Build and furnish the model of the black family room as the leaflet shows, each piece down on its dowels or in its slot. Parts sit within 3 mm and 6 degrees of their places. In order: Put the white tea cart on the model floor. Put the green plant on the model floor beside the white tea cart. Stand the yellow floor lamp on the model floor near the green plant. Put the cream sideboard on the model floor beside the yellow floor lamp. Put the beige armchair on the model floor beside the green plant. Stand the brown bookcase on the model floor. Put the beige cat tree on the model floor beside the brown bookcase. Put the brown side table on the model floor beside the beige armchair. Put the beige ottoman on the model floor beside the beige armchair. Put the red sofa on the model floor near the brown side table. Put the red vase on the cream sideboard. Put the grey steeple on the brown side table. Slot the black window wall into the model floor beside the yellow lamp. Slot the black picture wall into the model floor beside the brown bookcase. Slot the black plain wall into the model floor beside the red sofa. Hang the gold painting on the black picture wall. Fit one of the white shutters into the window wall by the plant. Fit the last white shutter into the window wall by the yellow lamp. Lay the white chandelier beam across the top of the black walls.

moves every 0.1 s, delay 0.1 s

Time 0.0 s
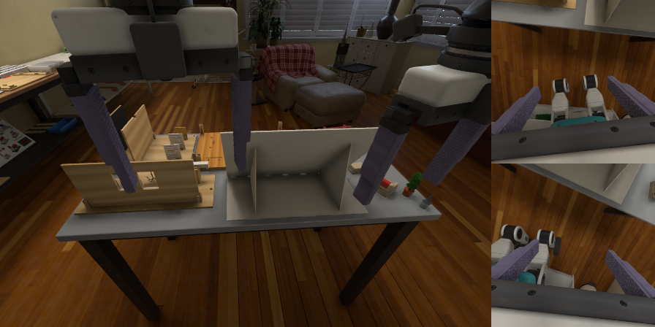C538 R560558307500600500595500531128e623505269 L482545300500600500595500531128e421491258 E482538

hold
E491499
E469497
E438494
E405491
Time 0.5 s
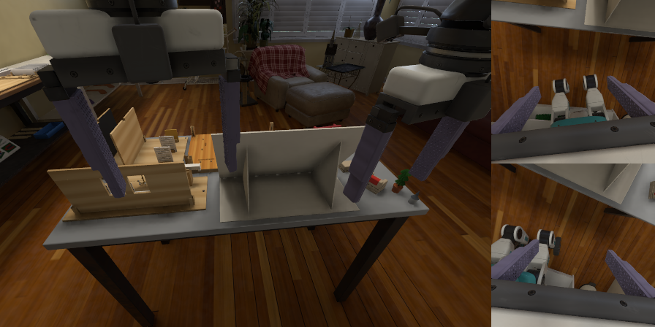C538 R554558311500600500593500538128e620505278 L477546299500600500593500538128e419491252 E478537

E379489
E363488
E360488
E369488
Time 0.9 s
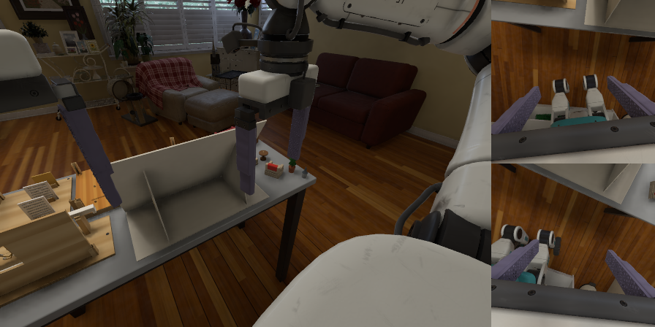C535 R505559326500600500562500579128e579506330 L444547277500600500561500579128e417492208 E448535

E391490
E423493
hold
hold
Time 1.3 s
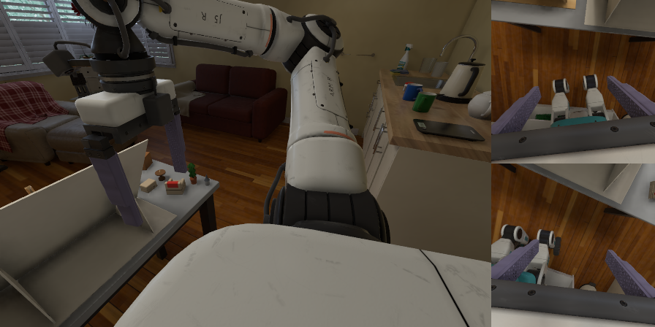C533 R460560316500600500519500598128e523507354 L428548245500600500519500598128e435493171 E421532

hold
hold
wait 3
E502500
E514500
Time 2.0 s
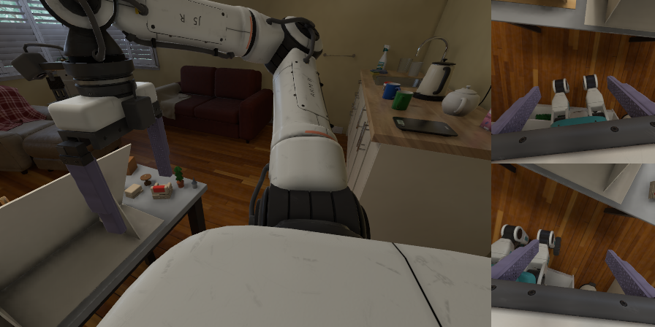C532 R458560316500600500517500599128e520507354 L427548244500600500517500599128e436493170 E420532

E533500
E557500
E581500
E604500
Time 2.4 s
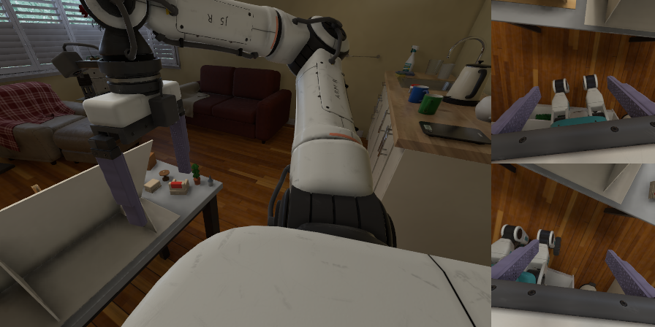C532 R468560320500600500528500596128e535507351 L430548252500600500528500596128e430493178 E427532

E625500
E643500
E658500
E669500
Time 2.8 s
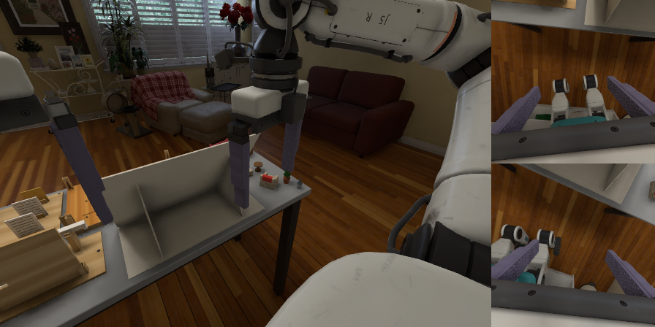C532 R518560324500600500572500570128e592507318 L451548284500600500571500570128e415493219 E456532

E676500
E678500
E677500
E671500
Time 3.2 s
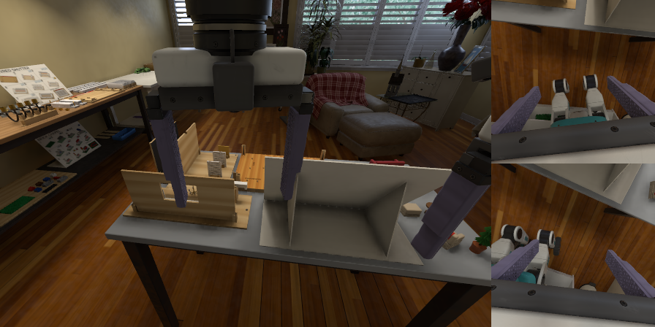C532 R586560277500600500600500491128e630507218 L512548301500600500600500492128e439493286 E505532

E662500
E648500
E631500
E612500
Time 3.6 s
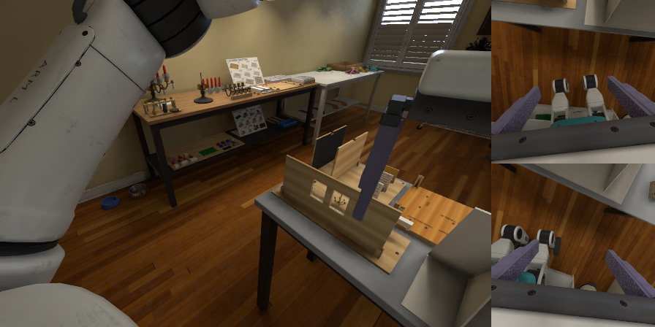C532 R600560217500600500575500434128e600507144 L554548281500600500576500435128e487493311 E541532

E589500
E565500
E539500
hold
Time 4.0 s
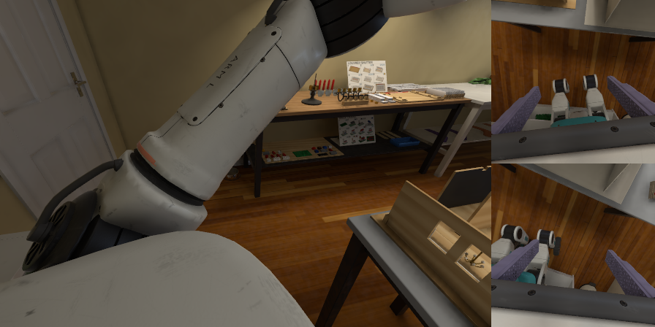C532 R587560177500600500541500409128e556507110 L572548253500600500541500409128e523493309 E566532

hold
hold
hold
hold
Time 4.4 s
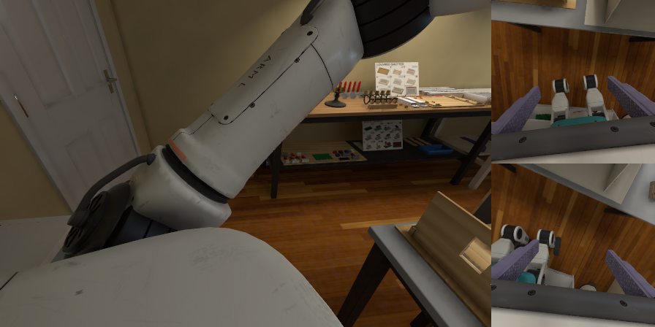C532 R583560171500600500535500406128e548507106 L574548249500600500535500406128e529493308 E570532

hold
E499500
E488504
E464511
E432522
E400532
E374541
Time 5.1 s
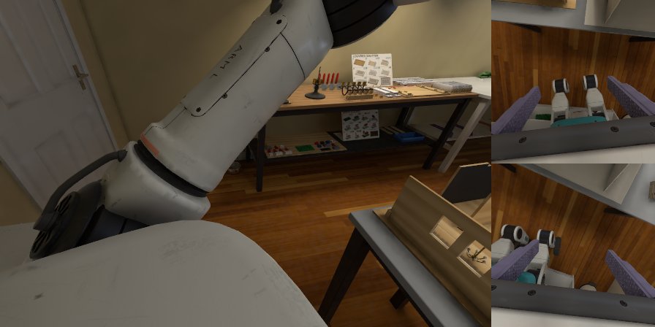C536 R592559187500600500551500414128e569506117 L568546262500600500551500414128e514492312 E560535

E358546
E354547
E362545
E381538
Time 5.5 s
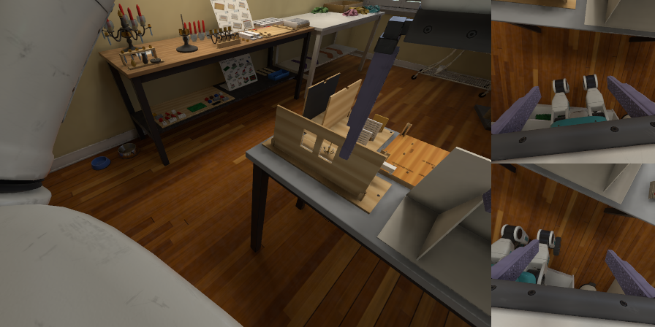C547 R598554248500600500591500459128e620502178 L536542296500600500591500459128e463487306 E525547

E410529
E445518
hold
hold
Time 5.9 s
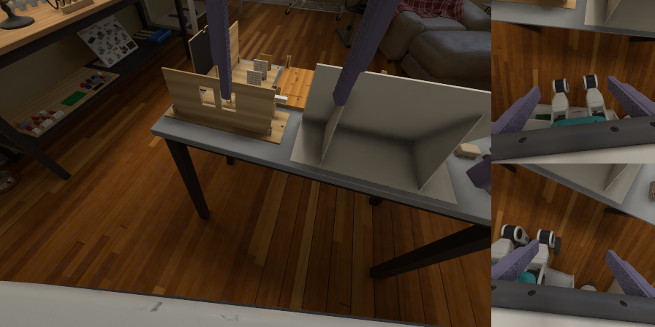C554 R585552283500600500600500494128e630499225 L510540305500600500600500494128e438485289 E504553

hold
hold
hold
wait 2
R500496500e500496500 L500496500e500496500
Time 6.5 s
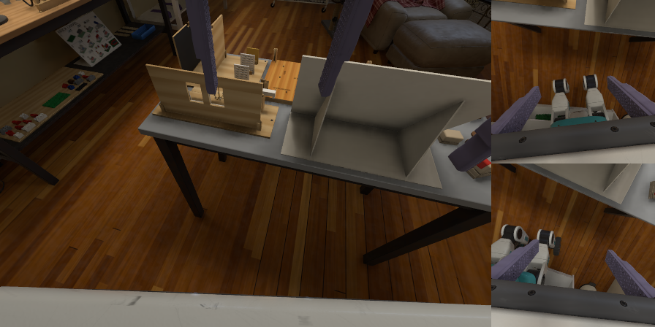C554 R583552286500600500600500497128e630499229 L508539306500600500600500497128e436485287 E502554

R500489500e500489500 L500489500e500489500
R500482500e500482500 L500482500e500482500
R500476500e499478500 L500476500e501478499
R500475500e499477500 L500475500e501478499
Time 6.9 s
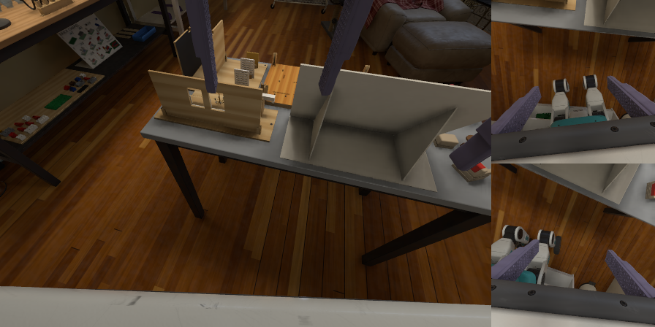C554 R583551286500600500600500497128e630500229 L508539306500600500600500497128e436486287 E502554

R500477500e499478500 L500477500e500479500
R500479500e500479500 L500479500e500480500
R500480500e500480500 L500480500e500480500
R500481500e500480500 L500481500e500480500
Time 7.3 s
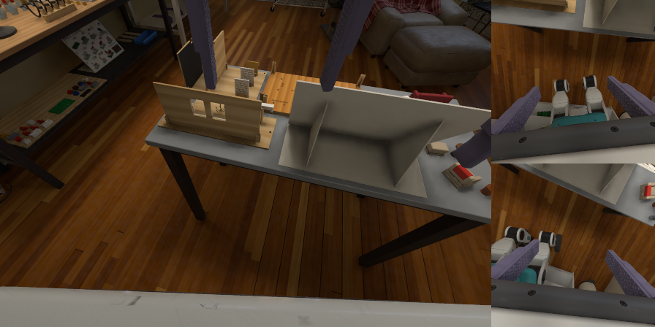C554 R583550286500600500600500497128e630499229 L508538306500600500600500497128e436485286 E502554

R500481500e500480500 L500481500e500480500
R500485500e501482500 L500485500e499481501
R500492500e502489501 L500492500e499488501
hold
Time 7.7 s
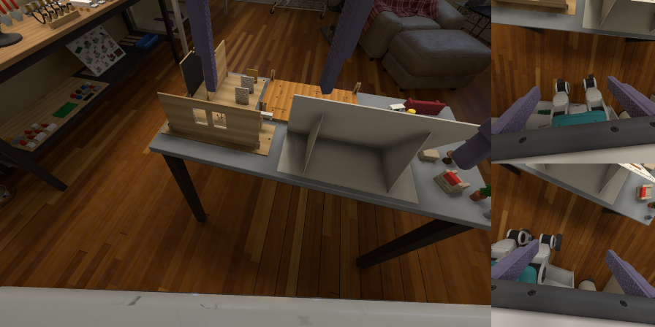C554 R583552286500600500600500497128e630499229 L508539306500600500600500497128e436485287 E502554

hold
hold
hold
hold
B501500502
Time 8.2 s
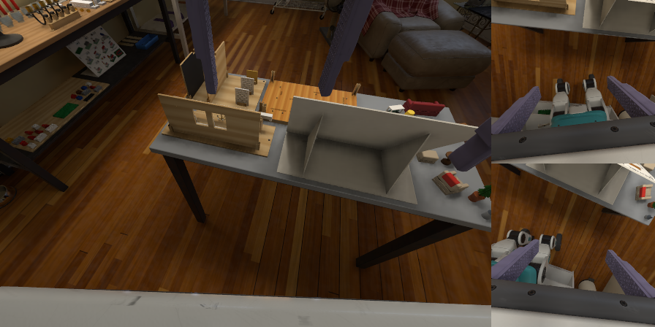C554 R583552286500600500600500497128e630499229 L508539306500600500600500497128e436485287 E502554

B502500507
B503500514
B505500520
R499500500 L499500500 B507500526
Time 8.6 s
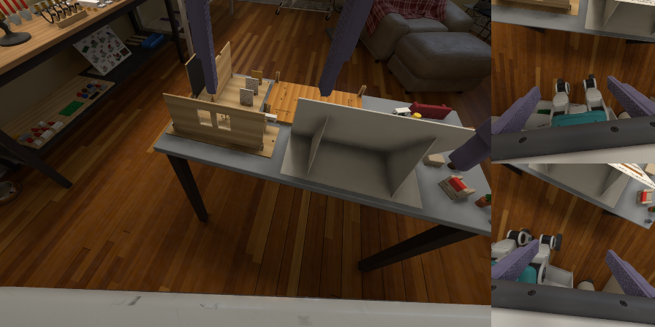C554 R583552286500600500600500497128e630499228 L508539306500600500600500497128e437485287 E502554

B509500533
B511501539
R500500501 B512501544
B514501550
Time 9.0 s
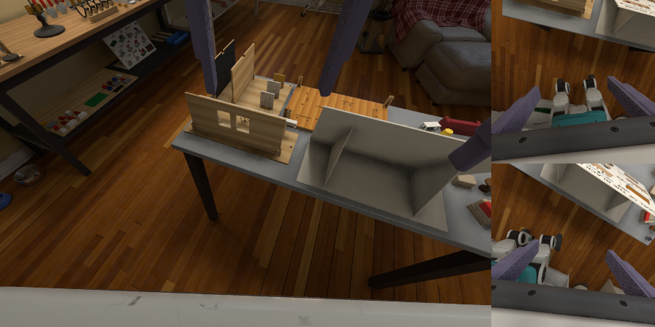C554 R583552286500600500600500497128e630499227 L507539306500600500600500497128e437485287 E502554

B515500555
R499500501 B516500559
B517501564
L499500500 B518502568
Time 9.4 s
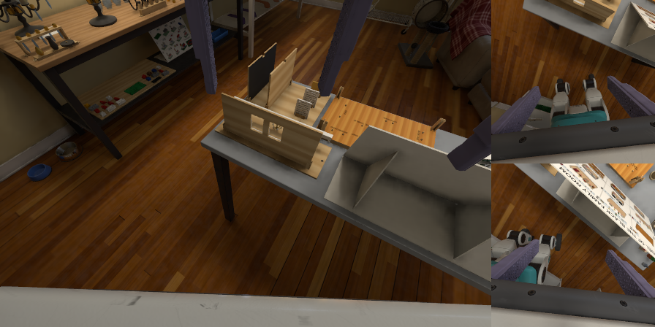C554 R583552286500600500600500497128e630499225 L507539306500600500600500497128e437485287 E502554

B519502572
B520501575
B521501577
B522501579
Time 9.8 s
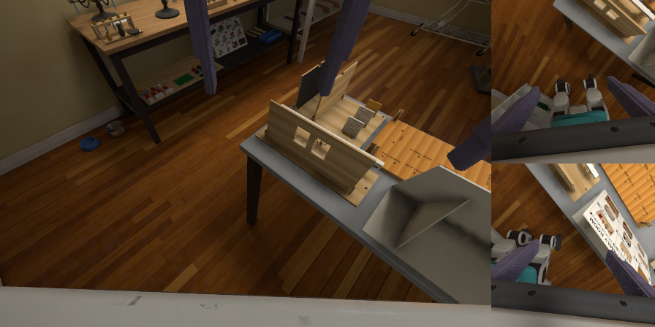C554 R583552286500600500600500497128e630498230 L507539306500600500600500497128e435485287 E502554

B522502581
L499500500 B522502583
B522502583
B522502583
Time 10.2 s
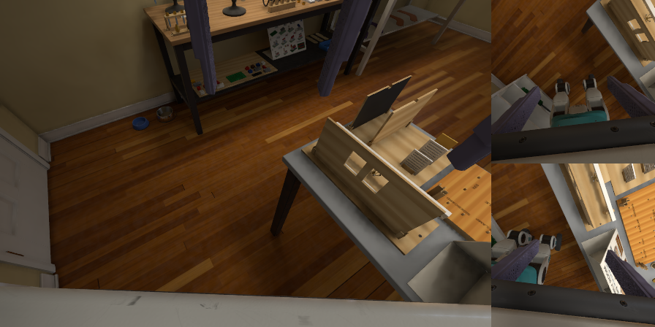C554 R583552286500600500600500497128e630498224 L507539306500600500600500497128e438485287 E502554

B523502583
B522501583
B522501581
B521502579
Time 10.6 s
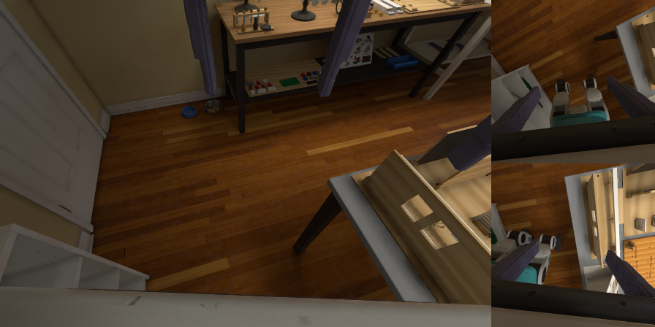C555 R583552286500600500600500497128e630498224 L507539306500600500600500497128e438485287 E502554

B521502576
B520501574
B519501571
B518501567
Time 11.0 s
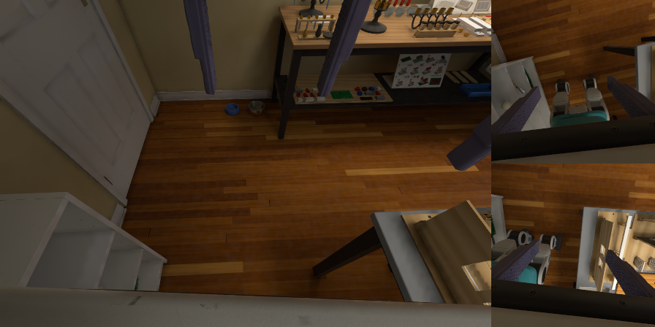C554 R583552286500600500600500497128e630498225 L507539306500600500600500497128e438485287 E502554

B517501563
B516501558
B514501553
B513500548
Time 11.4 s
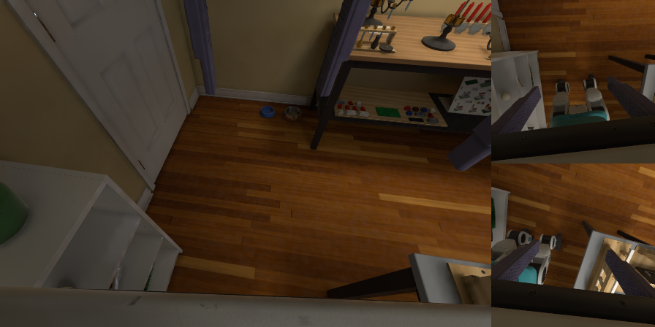C554 R583552286500600500600500497128e630498226 L507539306500600500600500497128e437485287 E502554

B511500543
R501500499 L501500500 B510500538
B509501532
B507500525
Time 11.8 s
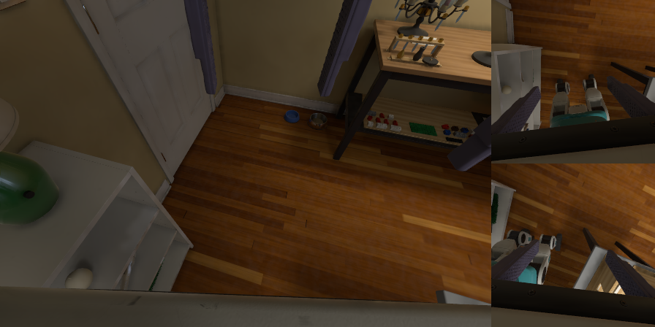C554 R583552286500600500600500497128e630498227 L507539306500600500600500497128e437485287 E502554

B505500518
B503500512
R501500499 L501500499 B502500506
B502500500
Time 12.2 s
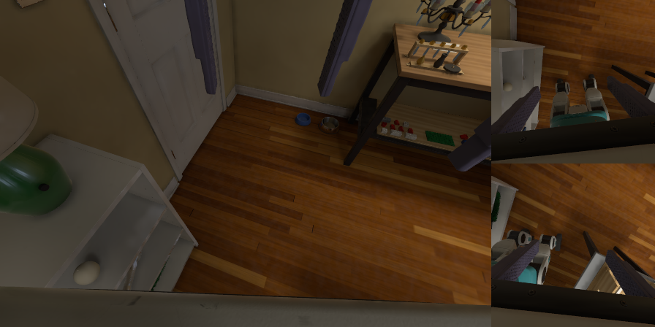C554 R583552286500600500600500497128e630499229 L507539306500600500600500497128e436485287 E502554

B505500495
B509500491
L500500501 B514500488
B519500484
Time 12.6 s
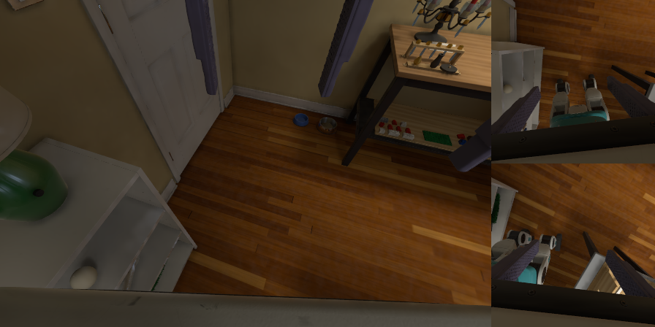C554 R583552286500600500600500497128e630499229 L508539306500600500600500497128e436485286 E502554

B523500480
L501500501 B527499476
B531499472
B535499468
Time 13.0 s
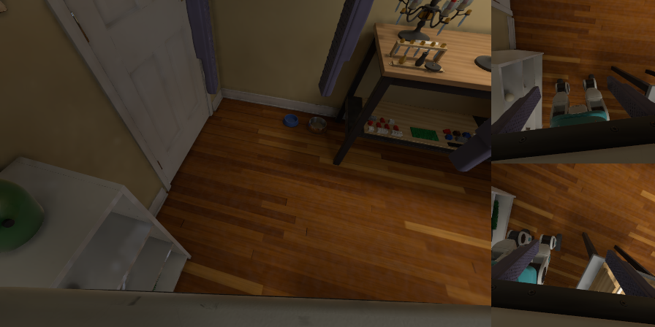C554 R583552286500600500600500497128e630499229 L508539306500600500600500497128e435485284 E502554

B539499464
R500500500 B543498461
B547498458
B550498455
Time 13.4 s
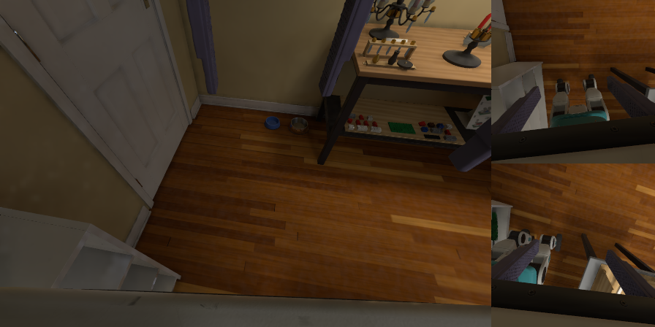C554 R583552286500600500600500497128e630499229 L508539306500600500600500497128e435485283 E502554

B553498452
B556497450
L501500500 B559497447
R501501500 B561497445
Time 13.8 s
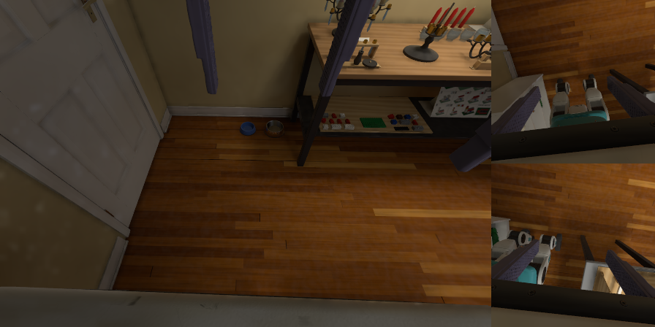C554 R583552286500600500600500497128e630499229 L508539306500600500600500497128e435485282 E502554

B564497442
B566496440
B568496439
B569496437
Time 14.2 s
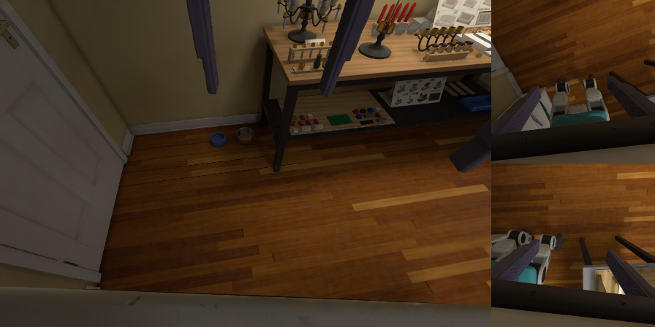C554 R583552286500600500600500497128e631499229 L508539306500600500600500497128e436485287 E502554

B571496436
B572496435
R501500500 B573496434
B574495433
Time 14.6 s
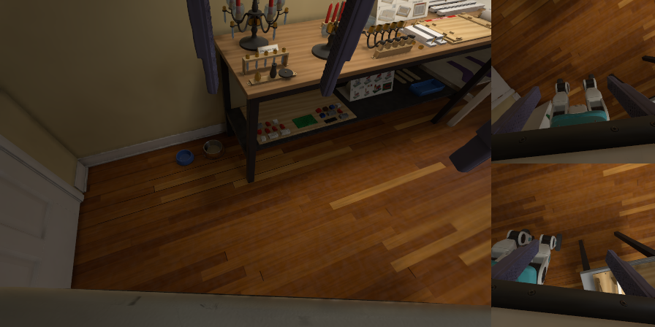C554 R583552286500600500600500497128e630499228 L508539306500600500600500497128e435485281 E502554

B574495433
B574495433
B574496433
B573496434
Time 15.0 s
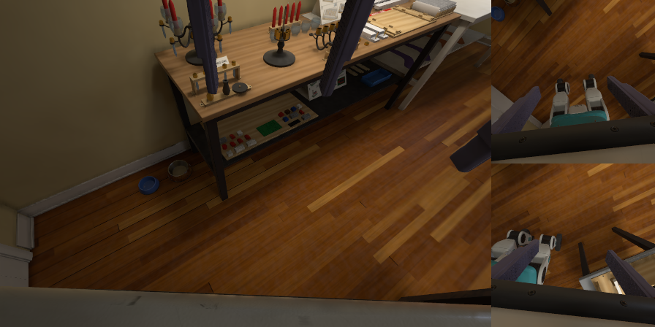C554 R583552286500600500600500497128e630499228 L508539306500600500600500497128e435485281 E502554

B572496435
B572496435
B571496436
B569496438
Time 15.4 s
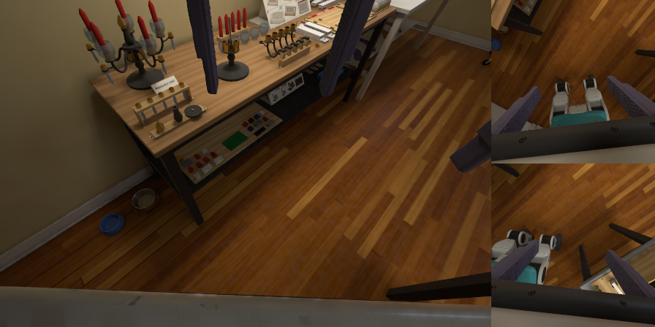C554 R583552286500600500600500497128e630499228 L508539306500600500600500497128e435485281 E502554

B567496440
B565496441
B562497443
B560497446
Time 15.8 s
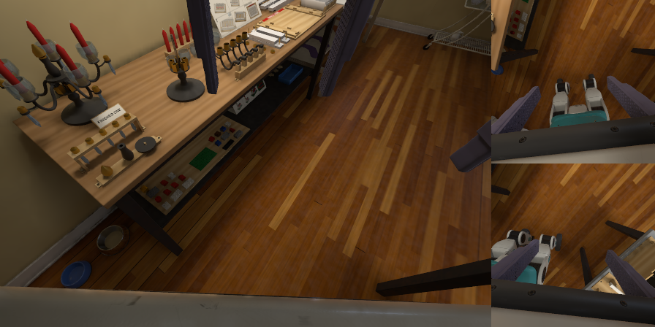C554 R583552286500600500600500497128e630499228 L508539306500600500600500497128e435485282 E502554

B557497449
R500500500 B554498451
B551498453
B548498456
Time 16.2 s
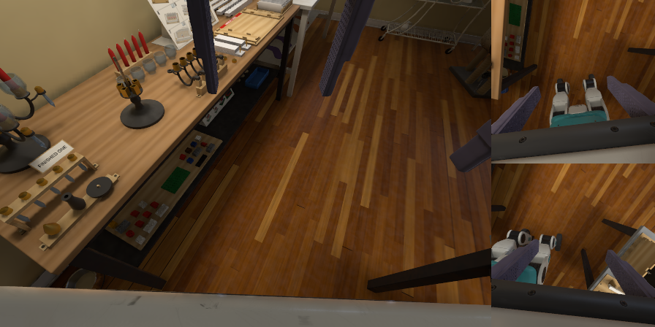C554 R583552286500600500600500497128e630499228 L508539306500600500600500497128e435484283 E502554

B545498460
B541499464
B537499467
B533499470
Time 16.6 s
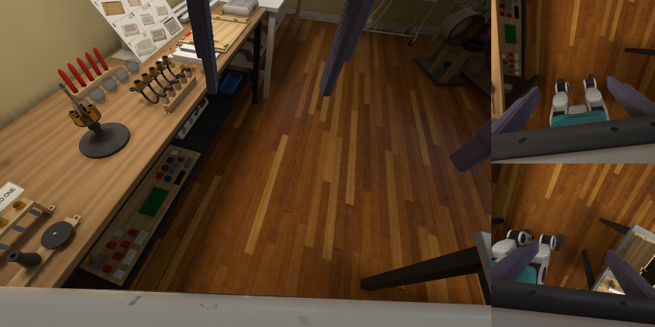C555 R583552286500600500600500497128e630499228 L508539306500600500600500497128e435484284 E502554

B529499474
R500500500 B525500478
B520500481
B516500485
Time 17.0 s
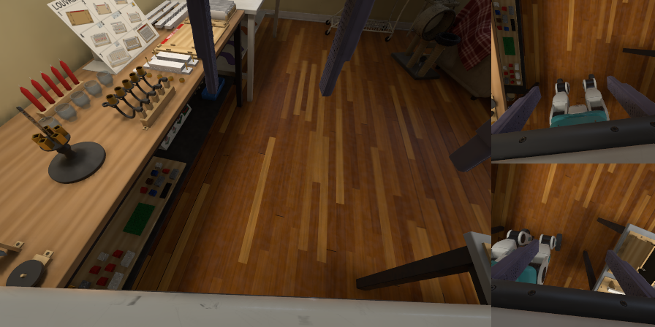C554 R583552286500600500600500497128e630499229 L508539306500600500600500497128e436484285 E502554

L499500499 B511500490
R500500500 B507500494
hold
B502500498
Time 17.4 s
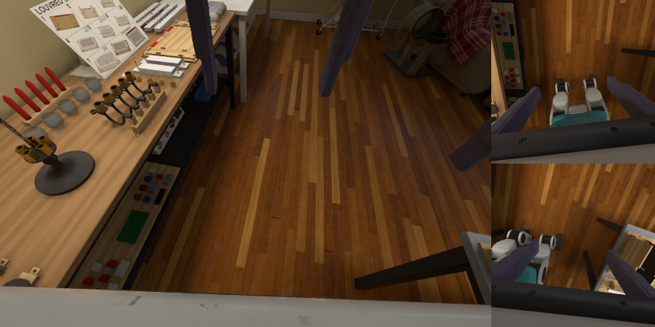C554 R583552286500600500600500497128e630499229 L508539306500600500600500497128e436485286 E502554

B505500497
B509500495
B512500493
B515500490
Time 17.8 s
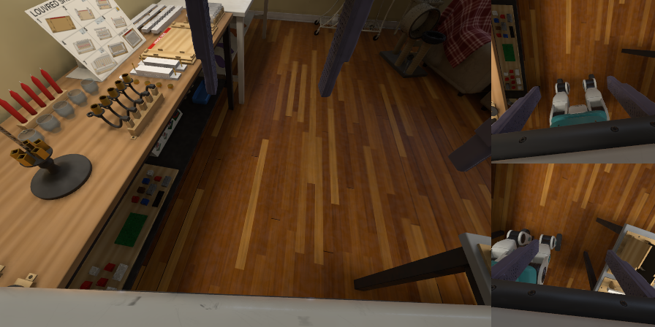C554 R583552286500600500600500497128e630499229 L508539306500600500600500497128e436485286 E502554

B518500488
B522500486
B525499484
B528499482
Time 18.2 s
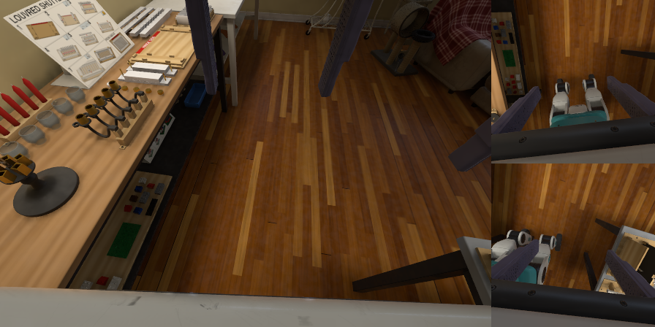C554 R583552286500600500600500497128e630499229 L508539306500600500600500497128e436485287 E502554

B531499480
B534500479
R500500500 B537500477
B540499474
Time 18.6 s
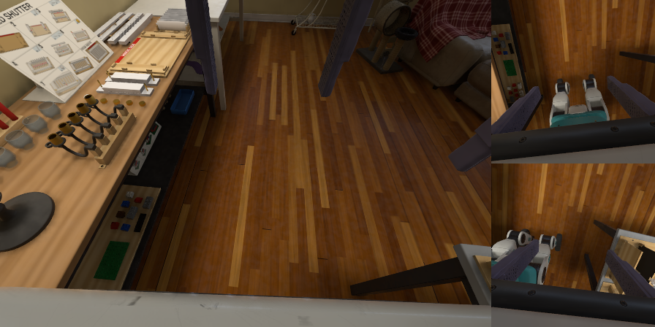C554 R583552286500600500600500497128e630499228 L508539306500600500600500497128e435485284 E502554

L501500500 B543498472
B545499471
B548499470
B551499468
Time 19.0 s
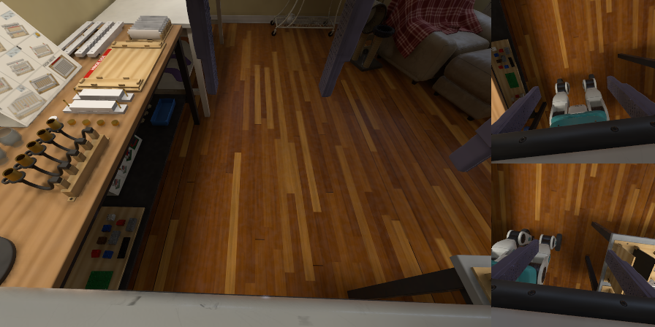C554 R583552286500600500600500497128e630499228 L508539306500600500600500497128e435485283 E502554

B553498466
B555498464
B558498463
B560498462
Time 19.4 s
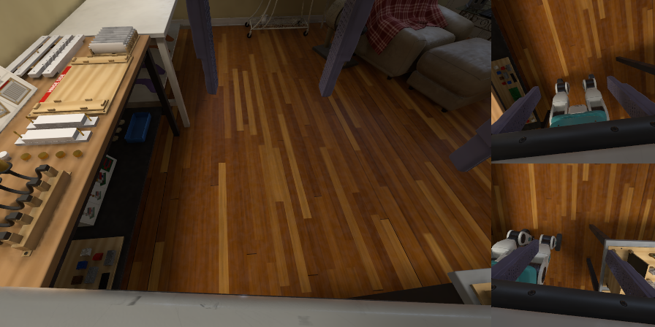C554 R583552286500600500600500497128e630499228 L508539306500600500600500497128e435485283 E502554

B562498460
B564497459
B566497458
B567497457
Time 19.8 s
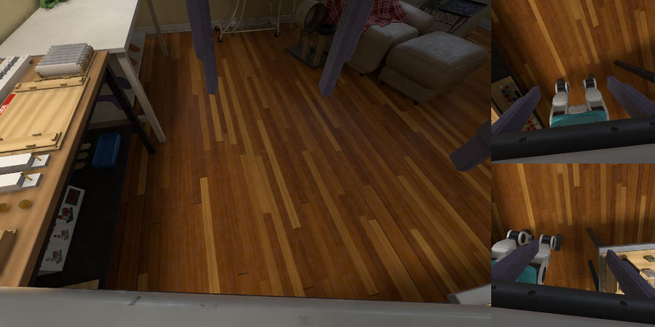C554 R583552286500600500600500497128e630499229 L508539306500600500600500497128e436485287 E502554

B568498456
B570497455
B571497455
B572497454
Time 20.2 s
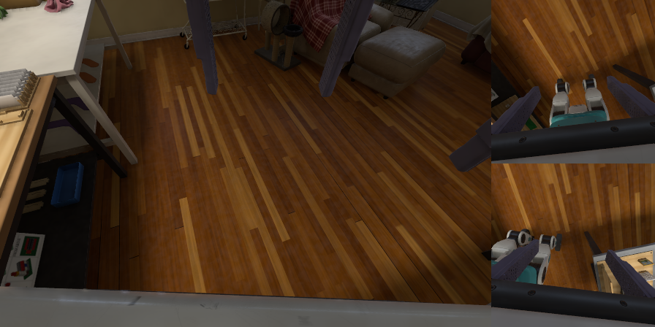C554 R583552286500600500600500497128e630499229 L508539306500600500600500497128e436485287 E502554

B573497453
B574497453
B574497453
B575497452
